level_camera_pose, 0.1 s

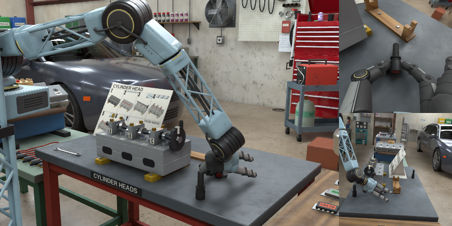R 181 497 1270, 3 64 77, 99 -9 4, 28, tips 0 -26 176, 30 125 157, 0 25 179, -30 124 157. Camera 524, 0 21 98, 100 0 0
R545624568503564577599491504028t500500500i500500500m500500500r500500500

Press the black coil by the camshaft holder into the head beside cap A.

R545624568503564577599491504011t500515494i500497503m500477490r500497503
